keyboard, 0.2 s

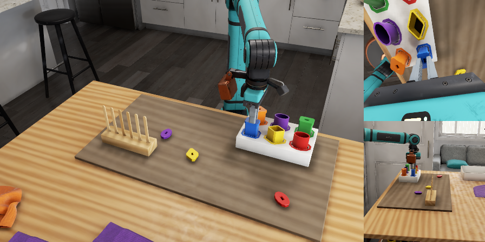R 209 656 908, 0 100 -1, -44 -1 -90, 13. Camera 1652, -2 59 81, 100 4 0

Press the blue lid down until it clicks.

> f1
